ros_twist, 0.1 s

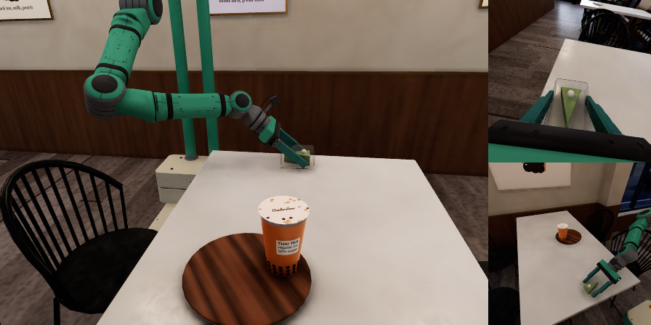R 244 581 773, -4 76 -65, 100 5 0, 80. Camera 1274 594 1249, -88 -18 -43, -18 98 -3

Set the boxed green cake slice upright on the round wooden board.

twist: {linear: {x: -0.001, y: 0.002, z: 0.024}, angular: {x: 0.00, y: 0.00, z: -0.03}}
gripper: {position: 0.075}
